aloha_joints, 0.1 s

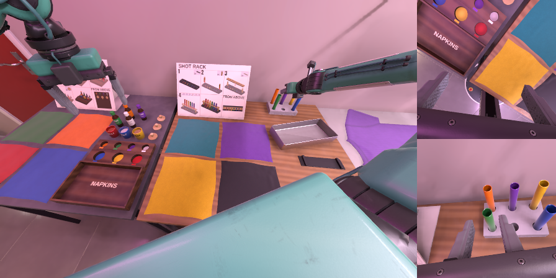R joints -22 117 -11 99 45 -17 -97, 614 -659 1002, 72 -23 -65, -32 -95 -1, 37. L joints 118 37 -93 105 -65 97 -111, 514 138 1192, 0 0 -100, 0 -100 0, 110. Torso joints 632. Base. Camera 126 -29 1418, 60 -22 -77, -35 -94 0
[2.056, 0.646, -1.622, 1.836, -1.134, 1.701, -1.933, 1.00, -0.385, 2.043, -0.197, 1.722, 0.788, -0.300, -1.685, 0.34, 0.632, 0.000, 0.000, 0.000]

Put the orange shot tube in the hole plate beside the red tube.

[2.056, 0.647, -1.622, 1.837, -1.134, 1.701, -1.933, 1.00, -0.644, 2.054, 0.034, 1.594, 0.810, -0.356, -1.644, 0.34, 0.632, 0.000, 0.000, 0.000]
